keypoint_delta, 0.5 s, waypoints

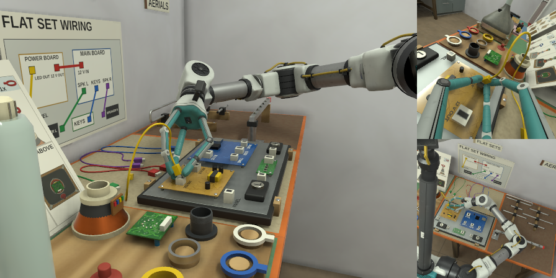R -60 249 607, -10 52 -85, -98 11 18, 10, tips 0 -16 201, 3 8 200, -9 6 201. Base. Camera 1042, 0 29 96, 100 -1 0

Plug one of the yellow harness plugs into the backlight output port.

R499503501488502502509500498t500508498i505484499m507490496 B500500500
